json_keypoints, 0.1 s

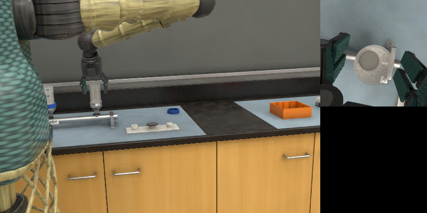R 703 -217 1070, 42 1 -91, 1 -100 0, 78. Base. Camera -891 -430 1357, 97 -4 -23, -5 -100 -4
{"arm": {"points": [651.7, -218.1, 1178.3, 702.1, -167.9, 1069.8, 703.2, -266.3, 1069.5]}, "base": [0.0, 0.0, 0.000]}

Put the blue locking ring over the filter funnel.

{"arm": {"points": [648.9, -217.9, 1191.9, 699.3, -167.8, 1083.4, 700.5, -266.1, 1083.1]}, "base": [0.1, 0.0, 0.000]}
